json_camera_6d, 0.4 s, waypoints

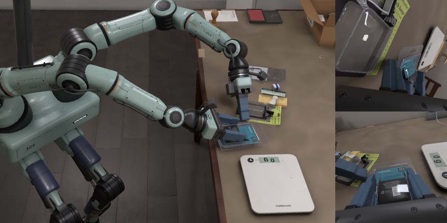R 216 55 1521, 92 17 36, 18 62 -77, 63. L 251 17 1603, 12 99 -10, 13 -12 -98, 0. Camera 1034, 2 -78 -63
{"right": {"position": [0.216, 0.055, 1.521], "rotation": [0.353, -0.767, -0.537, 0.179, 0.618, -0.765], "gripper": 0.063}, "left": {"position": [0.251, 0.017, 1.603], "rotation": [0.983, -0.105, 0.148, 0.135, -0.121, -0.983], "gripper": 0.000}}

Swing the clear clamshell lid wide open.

{"right": {"position": [0.215, 0.051, 1.526], "rotation": [0.348, -0.769, -0.537, 0.178, 0.616, -0.767], "gripper": 0.055}, "left": {"position": [0.253, 0.024, 1.596], "rotation": [0.983, -0.106, 0.147, 0.134, -0.120, -0.984], "gripper": 0.002}}
